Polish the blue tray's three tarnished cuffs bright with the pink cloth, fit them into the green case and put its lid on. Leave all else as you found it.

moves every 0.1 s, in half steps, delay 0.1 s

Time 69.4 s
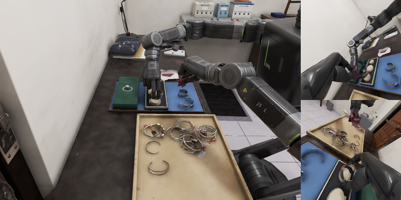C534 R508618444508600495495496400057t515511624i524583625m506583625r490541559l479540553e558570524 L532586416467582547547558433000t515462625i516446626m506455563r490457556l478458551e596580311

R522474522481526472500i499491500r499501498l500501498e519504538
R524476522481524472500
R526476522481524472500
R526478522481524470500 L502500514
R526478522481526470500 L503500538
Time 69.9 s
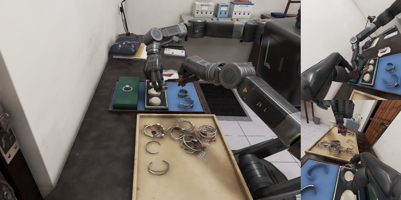C534 R513612448527593477473485405057t515511624i524583626m506583625r490542556l478541551e563572533 L532586416467582547547558433000t515462625i516446626m506455563r490457556l478458551e596580311

R524478522483524470500 L503502560
R524478524481524472500 L503502570
R526478524481524472500 L503502570e443524549
R528480523481526472500 L505502568
R528478521481524472500 L505500568
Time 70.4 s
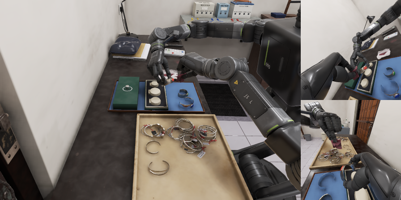C534 R519606452541580457451480415057t515511624i524583626m506583625r490542556l478541551e570575543 L532587428468582547547557433000t515462625i516446626m506455563r490457556l478458551e586585319

R528478521481524470500 L505502568
R528478519481524470500e539502539 L503502568
R528480519483524470500 L503502568
R522482516486520478500 L503502554
R514488510 L503500530
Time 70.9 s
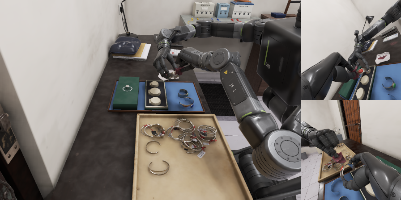C534 R526601457548562438431483430057t514511624i524583626m506583625r490542556l478541551e579576553 L533588444467582547547557433000t515462625i516446626m506455563r490457556l478458551e574591333

R506494502496504496500
L502498498
hold
hold
hold
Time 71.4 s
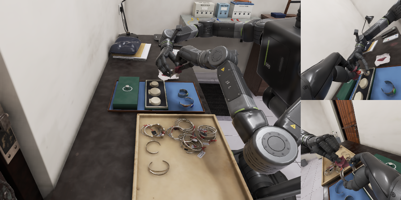C534 R527600458548557433426485434057t514511624i524583626m506583625r490542556l478541551e582577555 L533589448467582547547557433000t515462625i516446626m506455563r490457556l478458551e572592337

hold
R502498498 L502496496
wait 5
Rt502518498r500501500
hold
R502498498502502498500 L502500500
